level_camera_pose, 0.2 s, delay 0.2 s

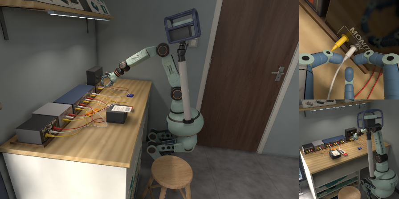R -361 512 1459, -70 71 -5, -23 -15 96, 23, tips 0 -21 132, 16 9 133, -17 9 132. Base. Camera 569, 3 39 92, 100 -7 0
R410628615430571495477485596023t500500500i500500500m500500500 B500500500

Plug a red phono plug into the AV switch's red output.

R426623618436577494467480592022t500502500
